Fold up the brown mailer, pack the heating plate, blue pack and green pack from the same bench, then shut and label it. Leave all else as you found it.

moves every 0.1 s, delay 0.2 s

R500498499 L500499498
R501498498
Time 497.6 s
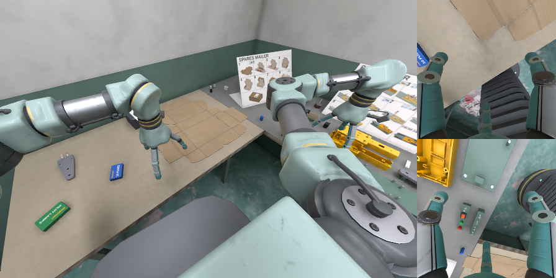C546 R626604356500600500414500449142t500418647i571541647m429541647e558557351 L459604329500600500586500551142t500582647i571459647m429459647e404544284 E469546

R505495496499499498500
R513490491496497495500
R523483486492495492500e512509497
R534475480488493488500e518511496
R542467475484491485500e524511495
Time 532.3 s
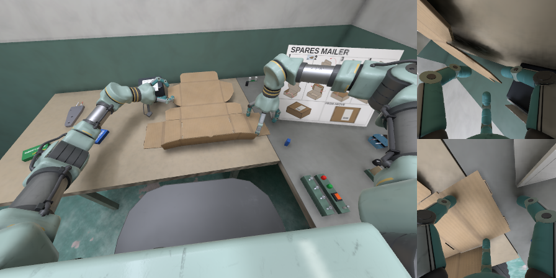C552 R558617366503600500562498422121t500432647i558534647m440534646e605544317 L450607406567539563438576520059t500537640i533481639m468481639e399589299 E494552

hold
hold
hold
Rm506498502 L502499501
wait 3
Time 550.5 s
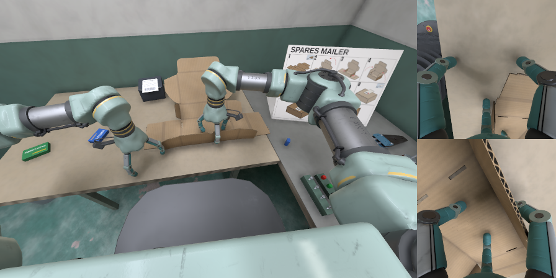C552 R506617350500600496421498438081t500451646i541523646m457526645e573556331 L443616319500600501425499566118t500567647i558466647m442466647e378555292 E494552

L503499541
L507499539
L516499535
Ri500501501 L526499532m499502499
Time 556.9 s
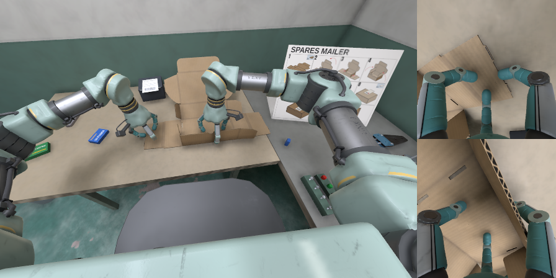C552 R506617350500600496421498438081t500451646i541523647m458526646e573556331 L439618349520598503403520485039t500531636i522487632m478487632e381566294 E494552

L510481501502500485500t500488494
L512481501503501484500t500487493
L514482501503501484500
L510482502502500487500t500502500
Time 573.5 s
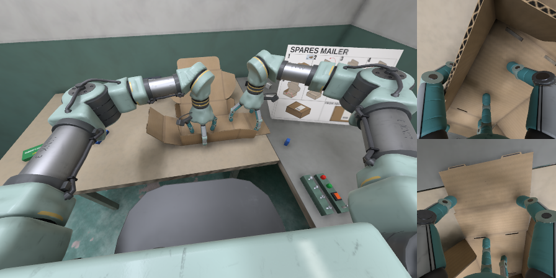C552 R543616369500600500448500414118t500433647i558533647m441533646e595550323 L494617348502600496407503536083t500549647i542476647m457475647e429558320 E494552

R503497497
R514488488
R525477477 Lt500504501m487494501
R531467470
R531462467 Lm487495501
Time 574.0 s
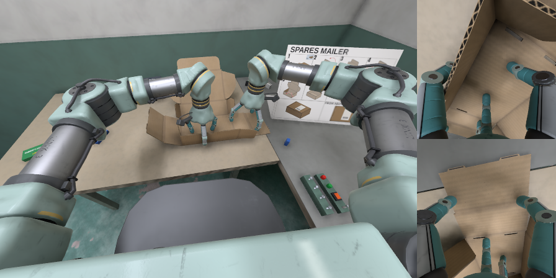C552 R547612365500600501448501414118t500433647i558533647m441533646e600548320 L494617348501600496407503536083t500549647i542476647m457475646e430557320 E494552

R528462466
R525466463
R521478459 Li499500500m488495501
R516494457
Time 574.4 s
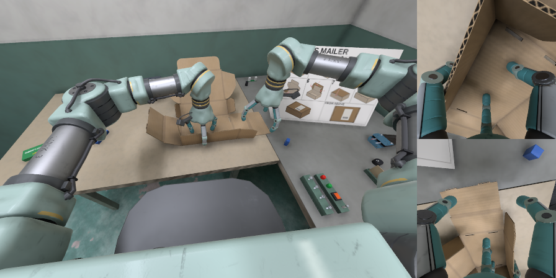C552 R556601355500600501448501414118t500433647i558533647m441533646e612541310 L493617349501600496407503536083t500549647i542476647m457475646e429557321 E494552

R511516461
R506533471
R503548482 Lt500503501m488496501
R500550493
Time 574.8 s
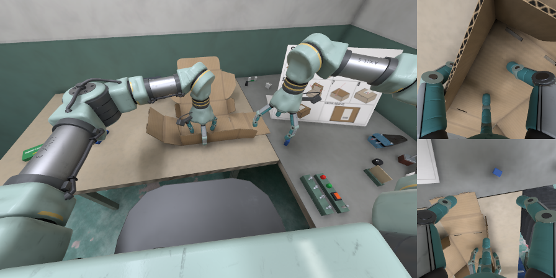C552 R561600341500600501448501414118t500433647i558533647m441533646e621543303 L493617349501600496407503536083t500549647i542476647m457475646e429557321 E494552

R497536504 Lm489496501
R494517516
R491504530 Lm489496502
R488500538
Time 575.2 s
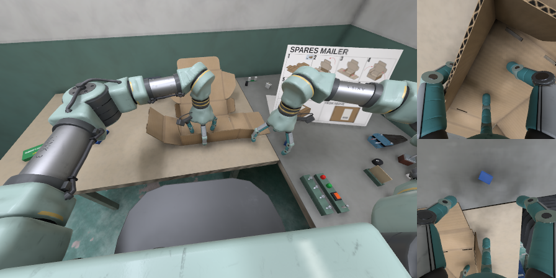C552 R561615339500600500448500414118t500433647i558533647m441533646e620550303 L493617349501600496407503536083t500549647i542476647m457475646e429557321 E494552

R483499537
R478499531
R468499524 Lt500502500m489497501
R461500519
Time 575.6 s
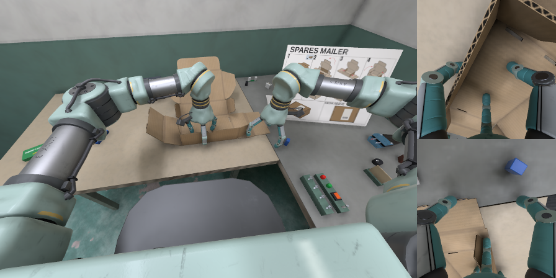C552 R557616350500600500448500414118t500433647i558533647m443535646e613550311 L493617349502600496407503536082t500549647i542476647m457475647e429557321 E494552

R459500510m498499500 Lm490497501
R461500501 Lt500501501
R466499491
R469499485
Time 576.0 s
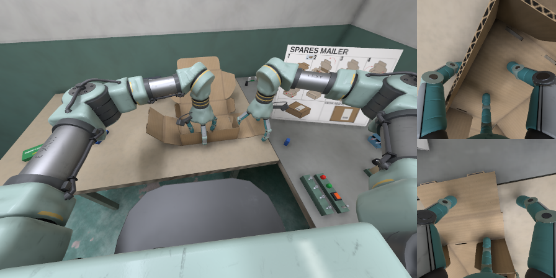C552 R545616356500600500448500414117t500433647i558533647m443533647e602551319 L494617349502600496407503536082t500550646i542476647m458475646e429558320 E494552

R475499480 Lt500501501i501500500
R481500479m499501500
R488500481m499502500 Lm489498502
R493500487m499502500 Lt500501501
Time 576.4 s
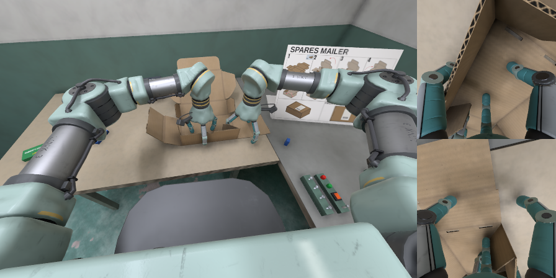C552 R535616351500600500448500415118t500433647i558533647m442532647e598551321 L493617349501600496407503536082t500549647i542476647m458475646e430557320 E494552

R500499499
R506500512 Lt500500501
R515500522m500502500
R522500525 Li499500500m490499501
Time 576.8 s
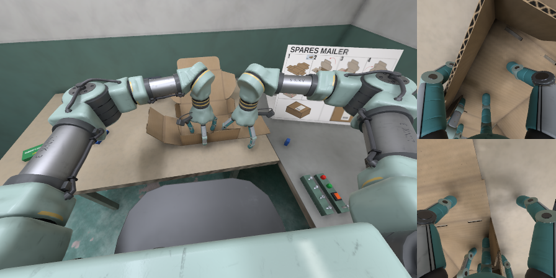C552 R533616347500600501448501414119t500433647i558533647m441533647e598552322 L494617349502600496407503536083t500549647i543476647m458475647e430557320 E494552

R529499522m501501500
R532499517t500505500i495497500m504498500
R532499512t500512500i489494500m510494500
R531499509i489494500m510494500
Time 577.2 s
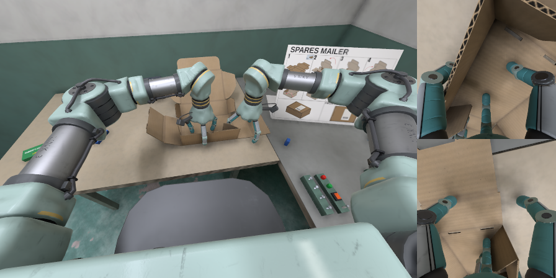C552 R540616355500600500448500415119t500433647i558533647m441535647e601551319 L494617349501600496407503536082t500549647i542475647m458475647e430557320 E494552

R528499507t500507500i489494500m510494500
R526499507500502500500t500503500i489494500m510494500 Lm490500501
R522497508499507501500t500503500i490494498m510494500 Li499501500
R518495508499513502500t500506500i490494493m510494497
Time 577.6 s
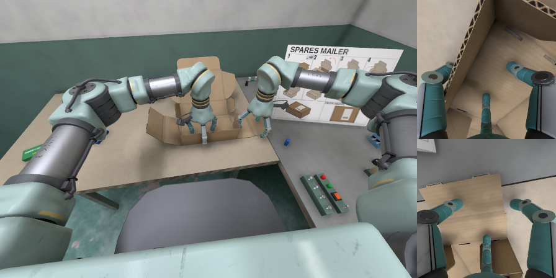C552 R551616358500600500448500414092t500445647i545526647m453528647e607550315 L493617349501600496407503536082t500549647i542475647m458475647e430557320 E494552

R513493508498517502500t500508500i490494489m510494492
R510492507498520502500t500510498i489494489m511494488
R508491508498520502500t500512492i490494492m510494489 Lt500499500
R508491508498521503500t500512489i497498496m509495493 Lm490500502
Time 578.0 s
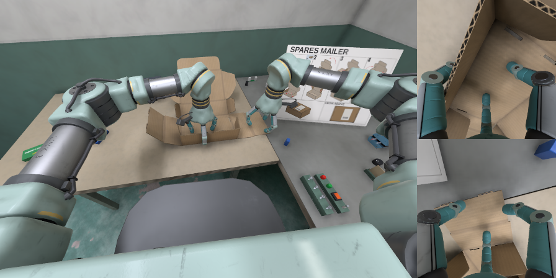C552 R557614361498600499436498423066t500452647i531518638m466520641e609550313 L493617349501600496407502536082t500549647i542476647m457475646e430557320 E494552

R508492508498521503500t500512489i497498499m503498497 Lm490501502
R508494508498521503500t500510493i498499500m503498499
R506499508498521503500t500506498i499500500m501499500
R504504508498521503500t500500502i492496496m508495496
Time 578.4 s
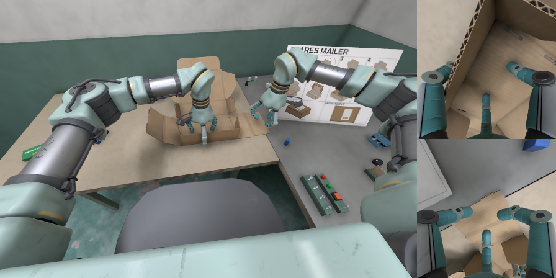C552 R560611363494600498419493442043t500468635i525514632m475515632e611551312 L493617349502600496407503536082t500549646i542476647m457475646e429557320 E494552

R502510508498521503500t500495502i499500500m501499500
R500514509498521502500t500504498i499499500m501500500 Lt500498501
R500516508498520502500t500504497i503501502m497502502
R499516508498519502500m498501501
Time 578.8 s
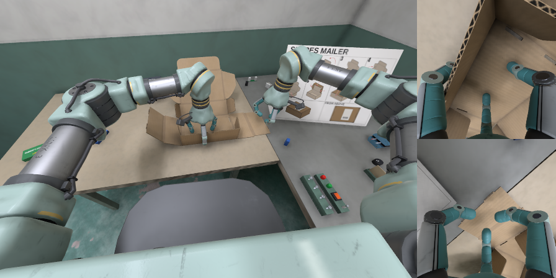C552 R562613366489599497407489465037t500469635i520512631m479512631e611554312 L493617349502600496407503536082t500550646i542476647m457475647e429558320 E494552

R500510505499513502500
Lt500498500m491501501
hold
R499500500 Lt500497500
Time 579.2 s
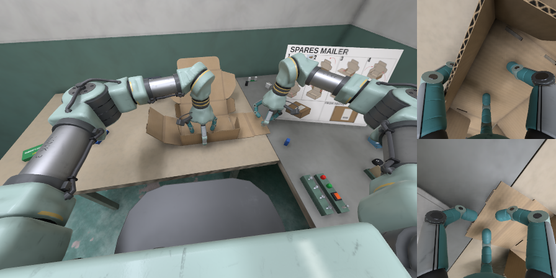C552 R562618368486599498402486485036t500474632i523513633m477513632e610557313 L493617349501600496407503536082t500549647i542476647m457475647e429557320 E494552

hold
Li500500501
Lm491502502
R500503498 Lt500497501
R500509494 Li499500500
R500511493
R499509495
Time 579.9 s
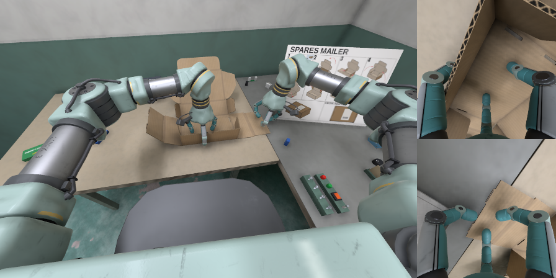C552 R562619368486599498402486485037t500474632i523513633m477513632e611558312 L493617349502600496407503536083t500549647i543475647m457475647e429557320 E494552

R497504498
R493502498 Lt500496500i500500499
R490502498t500499501
R489502498
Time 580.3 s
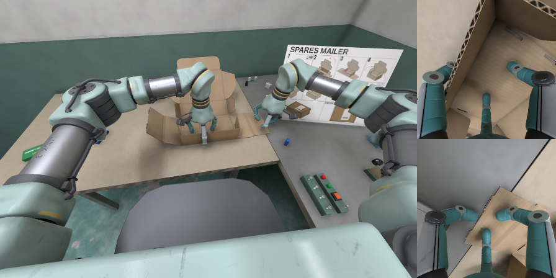C552 R562621367486599498402486485036t500474632i523513633m477513632e611559312 L493617349501600496407503536082t500549647i542476647m457475647e429557321 E494552

R491502499t500499502
Lm492503502
R495502499
hold
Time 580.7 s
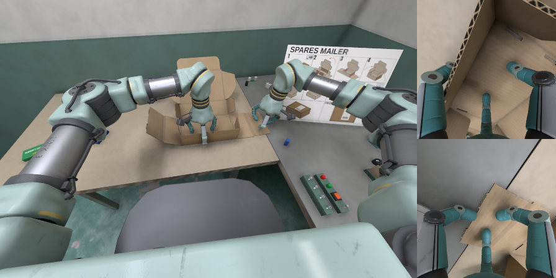C552 R559621366487599498402486485038t500472632i523513633m477513632e610559312 L493617349502600496407503536082t500549647i542475646m457475647e429558321 E494552

R496503499t500502501
Rt500503501 Lt500496500m491502501
R496501499 Li499501500
R496499499499499502500t500504501
R496496499499499505500 Lt500495501
R497493499498499508500t500505500
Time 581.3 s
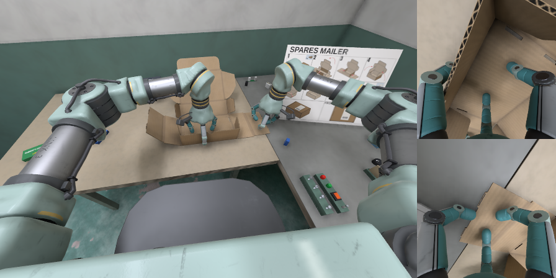C552 R559620366487599498402486485039t500471634i523513633m477513632e610559313 L493617349502600496407503537082t500549646i542476646m458475646e429558321 E494552

R496489499498500511500t500506498 Li499501501
R496485499498500512500t500507497 Lm491503502
R494482499498500513500t500508496
R492481499498499514500 Li499500500
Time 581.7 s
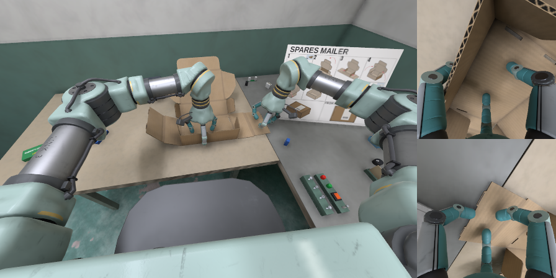C552 R559617366476597497404476485039t500470636i523513633m477513632e612559310 L493617349501600496407502537082t500549647i542476647m458475646e429557320 E494552

R489481498497499515500t500510495
R488481498497499516500t500510495
R485482498497500515500t500511495 Lt500495500
R482484497498500512500
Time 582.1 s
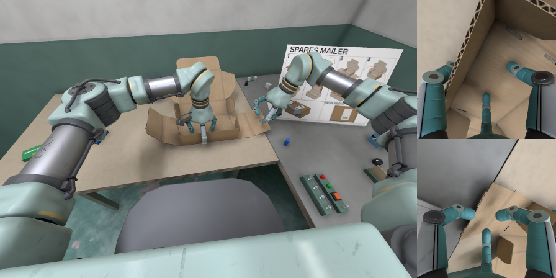C552 R557610366461592494409461486038t500472633i523513633m477513632e614559308 L493617349501600496407502536082t500549647i542476647m458476647e429557320 E494552

R481487497498500508500 Lm491503501
R482489497t500502501
R484492497t500499503
R485493498t500497504
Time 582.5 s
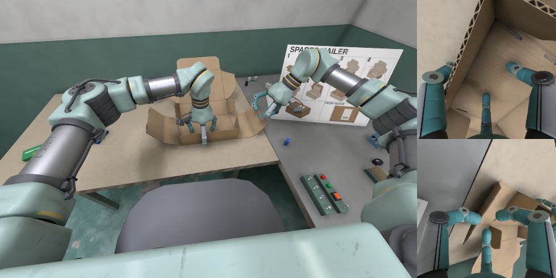C552 R552605365451587493414451487032t500481628i523513633m477513632e615560308 L493617349501600496407503537082t500548647i542475647m458475647e429557320 E494552

R493494499500499499500t500495505
R505496501501499496500t500494505 Li499500499
R519504503501500493500t500494504
R529516505501500491500t500495503
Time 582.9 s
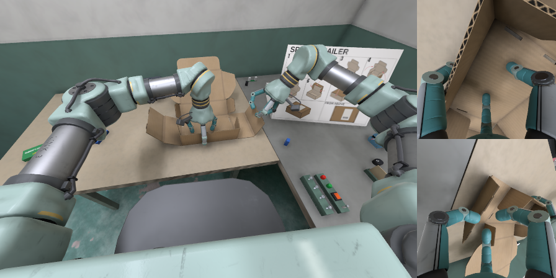C552 R550602365453588493413452486034t500477632i523513633m477513632e614558309 L493617349501600496407502537082t500548647i542475647m458475646e429557320 E494552

R527518504501500492500t500498500
R517513503 Lt500496500i500501500m491504501
hold
hold
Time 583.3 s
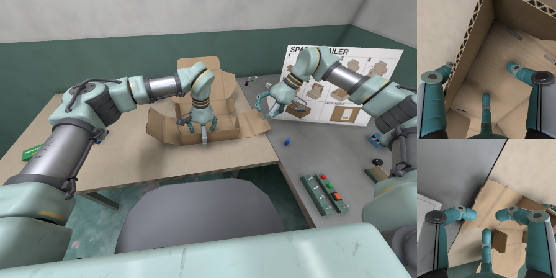C552 R559608366460592494410460486037t500473633i523513633m477513632e615558308 L493617349501600496407502537082t500549647i542475646m458475646e429557320 E494552

R499499500500500499500 Lm491504502
Rt500500499 Li500501501
Lm491505502
R500507501500500498500
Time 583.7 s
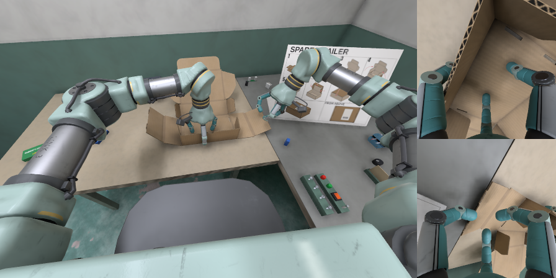C552 R560608366461592494409461486037t500473633i523513633m477513632e615558308 L493617349501600496407503537082t500549647i543476647m458475646e429557320 E494552

R503519502501500495500
R503525501501500495500 Li499500500
R500522500
R495513499
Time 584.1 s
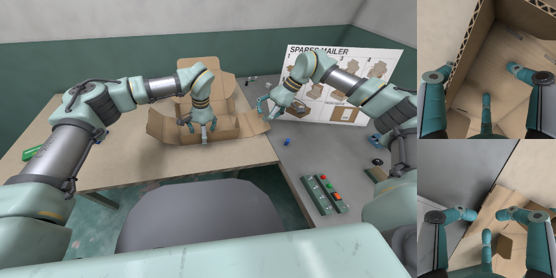C552 R561614366466594495407465485037t500473632i523513633m477513632e615559308 L493617349502600496407503537082t500549647i543476647m458475647e429557320 E494552

R489506499
R486501498
R484499498
R482496498500500502500
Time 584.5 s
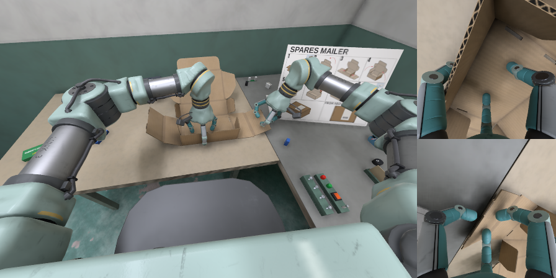C552 R558616366466594495407465485037t500473632i523513633m477513632e614561309 L493617349502600496407503537082t500549647i542476647m458475647e429557320 E494552

R478492499499500506500t500499500i501501500m499501500
R474483500498500509500t500497500i503502500m497502500 Li499500499
R472472500498500511500t500499500i501501500m499500500
R469461499498500511500t500493502i506503502m494503502 Lt500495500
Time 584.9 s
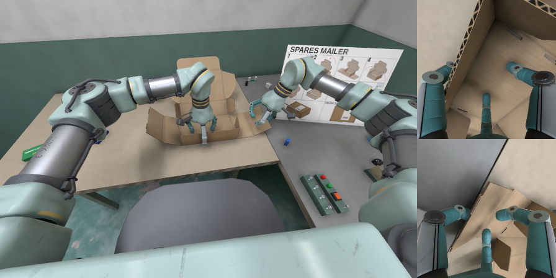C552 R551614365461592494409460486040t500472632i524514633m476514632e612562310 L493617349502600496407503537082t500549647i542476647m458475647e429557320 E494552

R465454498498500511500t500496501i501500500m499500500 Li499500500
R461454498498500511500t500494503i507504506m493504506e488489511
R458456498498500512500t500494505i504503504m496503504e487491511
R460465497498500512500t500494506i508505509m492505509
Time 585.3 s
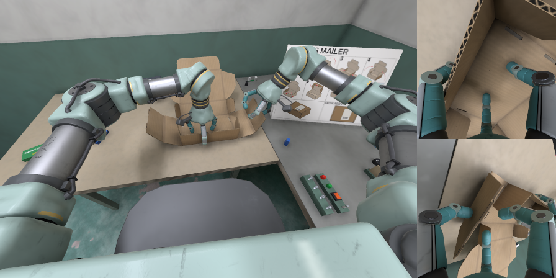C552 R539599365449586492415448487051t500464635i528516635m472516634e609559313 L493617349502600496407503537082t500549646i542476646m458476647e429557320 E494552

R462473496498500512500t500495505 Lm491505501
R471484497499500509500t500499502
R481492498499500506500t500504498i500500499m501500499
R498491500499500504500t500502501i503502503m497502503 Li499501501
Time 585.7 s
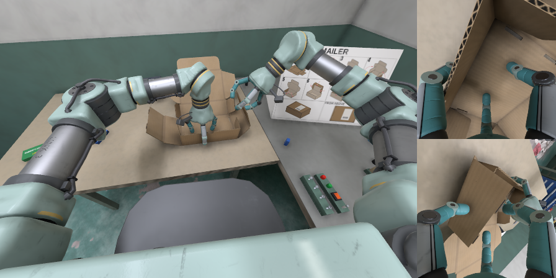C552 R526588363438578491423438488068t500457641i536521643m464521643e606558316 L493617349502600496407503537082t500549646i542475646m458475646e429557320 E494552

R517482503499500506500t500505500i502501502m498501502
R532471505499500507500t500505499i500500501m500500501 Lt500495501
R542466507499500507500t500506497
R534472507501496502500t500501499i491495489m509495489 Li500501500
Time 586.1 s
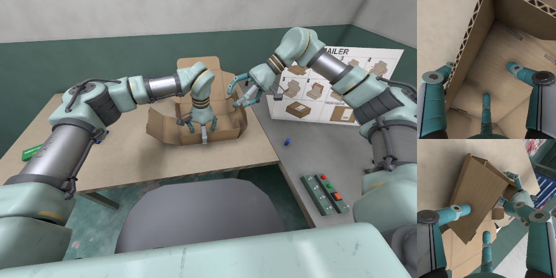C552 R530583364433574490427433489067t500462640i537522645m463522645e608557314 L494617349502600496407503537082t500549646i542476647m457475646e430557320 E494552

R520484508503490495500t500498501i490494488m510494488
R505495508506485490500i496498497m504498497
R498501508507483487500t500508496i495497501m505497501 Lt500494500
R497502507508483486500t500501498i498499498m502498498
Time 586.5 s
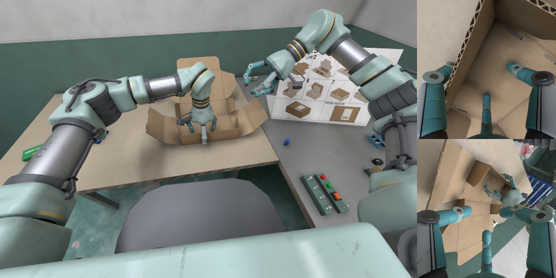C552 R538576366436576486427435480052t500462640i528516635m472516635e607551315 L493617349501600496407502537082t500549647i542476647m458476646e429557320 E494552

R498502507508483486500t500502495i499499495m501499495
R498501507508483486500t500500495i501500496m499500496
R498502507507483486500t500503496i500500499m500500499 Li499500499m493505501
R498502507507483486500t500503498 Lm493504502
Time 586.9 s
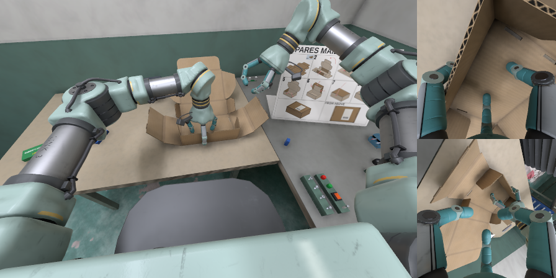C552 R539577368453586482424450459047t500467634i526515633m474515633e600543320 L493617349501600496407502537082t500548647i542476647m457476646e430557320 E494552

R498502508507483486500t500503500i494496497m506497497
R497504511508483487500t500510497i485492492m515492492 Lm494504502
R495508515508483487500t500501500i497498499m503498499
R494514521508483486500i505503503m495503503
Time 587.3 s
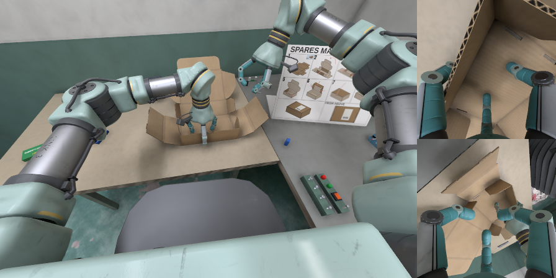C552 R539578371471594482428466440034t500472632i520512630m480512630e592536323 L494617349501600496407503537082t500548647i542476646m457476647e430557320 E494552

R493518526508484486500 Li499500500
R492522530508484486500
R492524532508483487500 Lt500495500m495504502
R492524533507483487500 Li499500501
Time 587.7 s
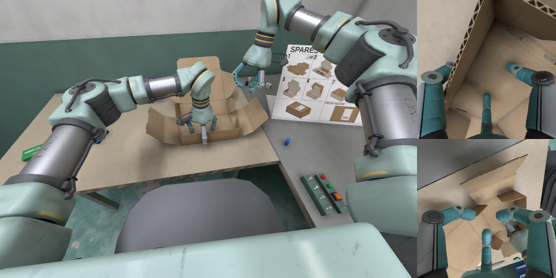C552 R537584380490599487438484424041t500471633i524514633m476514632e579533327 L494617349501600497407503537082t500548647i542476646m457476647e430557320 E494552

R492524533508483487500
R492524532508483486500
R492524532508483486500 Lt500496500m495503501
R494519525506487489500
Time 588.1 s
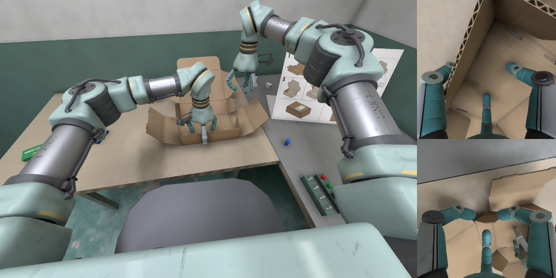C552 R535593391507600496454500411042t500470633i525514633m475514632e563536331 L494617349502600497407503537082t500548647i542475647m457476647e430557320 E494552

R496511515504493494500 Li499501500
hold
hold
Lt500497501m496503502
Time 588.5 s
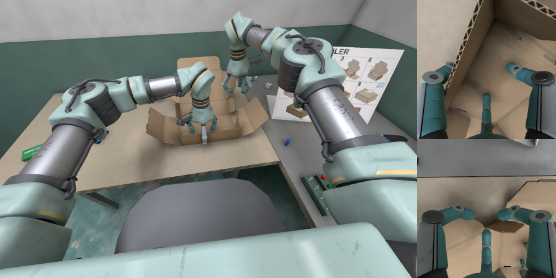C552 R534598398517598502465508407042t500470633i525514633m475515632e553540332 L494617348502600496407503537081t500548646i542475647m457476646e430557320 E494552

hold
R501504496 Lt500497501
R502509490 Lt500498500i499501499
R503512486
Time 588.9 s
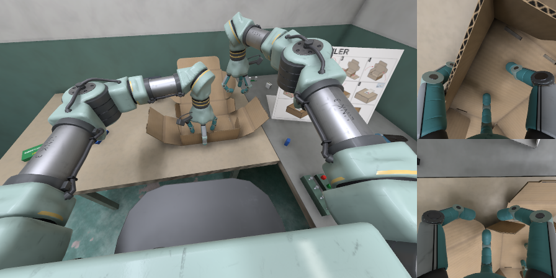C552 R534598398517598503465509407042t500470633i525514633m475515632e553540332 L494617349501600497407503537081t500548647i542475647m457476647e430557320 E494552

R503511487
R502508490 Li499501500
R501506492
R501503491 Lt500498501m497503501
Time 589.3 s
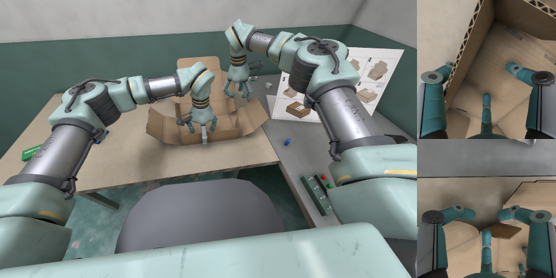C552 R535602393517598503464509407042t500470633i525514633m475515632e561540332 L494617349502600497407503536081t500548646i542475646m457476647e429557320 E494552

R501499487
R502497483 Lt500499501
R502497481m499502501 Li499502500
R502499480
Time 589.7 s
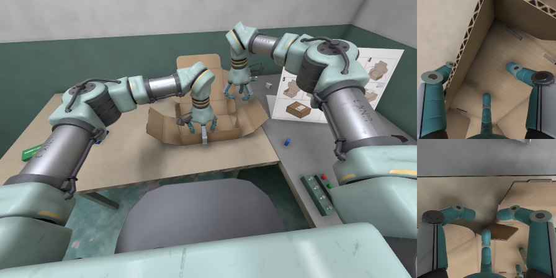C552 R535602390517599503464509407042t500470633i525514633m475513632e567539331 L494617349501600497407503536081t500548647i542476646m457476646e430557320 E494552

R501500480
R501502479500502500500m498502501 Lm497502502
R501503479501507499500 Li498501500
R501504479502513499500m498503502
